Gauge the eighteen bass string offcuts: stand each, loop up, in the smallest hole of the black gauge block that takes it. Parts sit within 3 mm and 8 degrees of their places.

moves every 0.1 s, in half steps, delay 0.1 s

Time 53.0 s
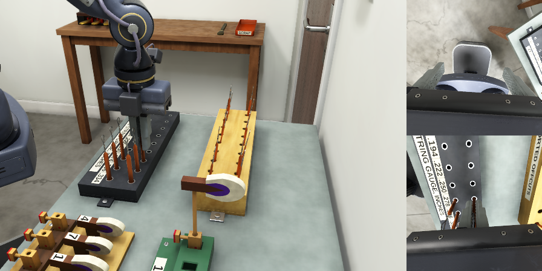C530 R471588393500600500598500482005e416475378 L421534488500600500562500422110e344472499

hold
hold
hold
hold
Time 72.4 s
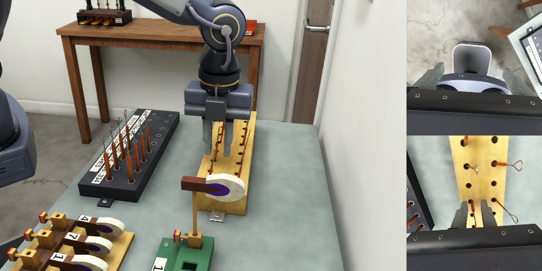C530 R507587386500600501598500482024e440488378 L422534488500600500562500422110e344472499

hold
R490498503500500500494
R486498503500500500476
R488498501
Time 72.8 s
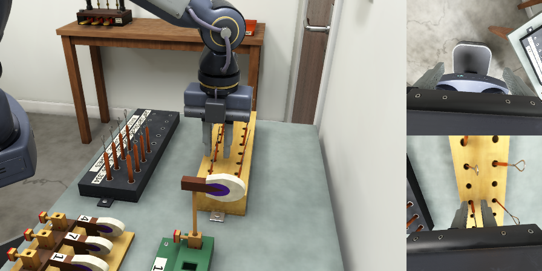C530 R506588387500600501598500482024e439488378 L422534488500600500562500422110e344472499

hold
hold
hold
hold
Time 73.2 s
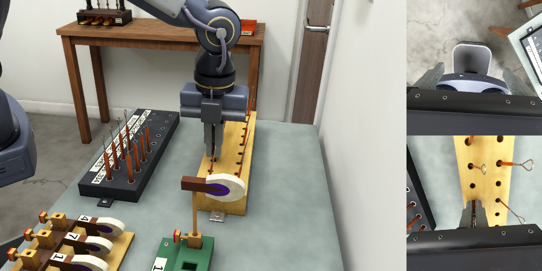C530 R506588387500600501598500482004e439487378 L422534488500600500562500422110e344472499

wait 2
R498484500
R498468500
R498442502
R496420502
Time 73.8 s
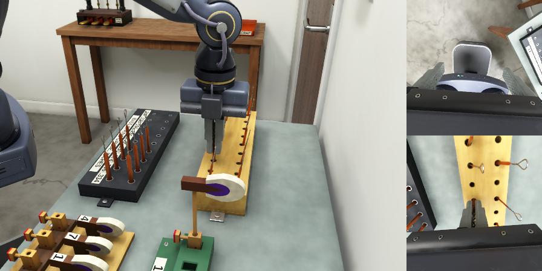C530 R505583387500600501598500482004e437485378 L422534488500600500562500422110e344472499

R488404505
R475406512
R452412527
R431426540
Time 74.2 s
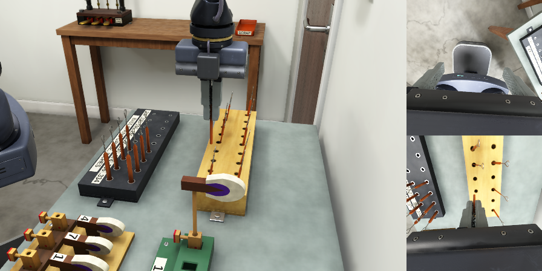C530 R502564389501600500598499481004e426479379 L422534488500600500562500422110e344472499

R417446547
R411462550
R404482554
R406502554
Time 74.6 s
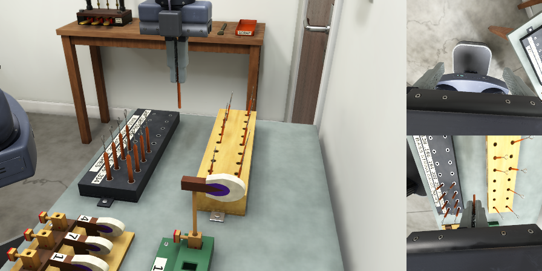C530 R485554399501600500598499482004e410473378 L421534488500600500562500422110e344472499

R412528553
R423552545
R442576532
R463586522
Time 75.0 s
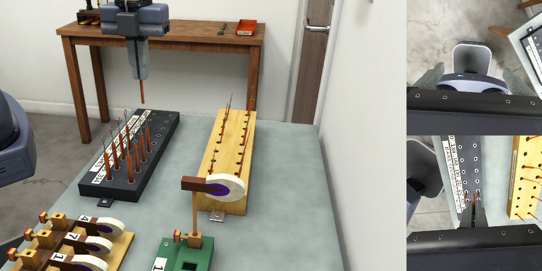C530 R468562410500600500598500482004e404472377 L421534488500600500562500422110e344472499

R481582511
R492568503500500500500
R498546500
R498526500
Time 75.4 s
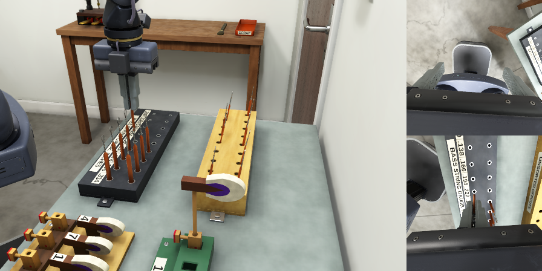C530 R464578412500600500598500482004e411474378 L422534488500600500562500422110e344472499

R498510498
hold
hold
hold
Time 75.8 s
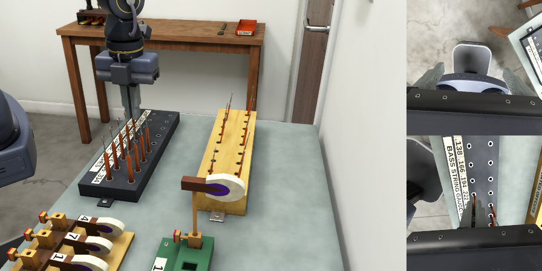C530 R464581412500600500598500482004e412474378 L421534488500600500562500422110e344472499

R496500500
R496504500
R498506500
R498508500
R498512502
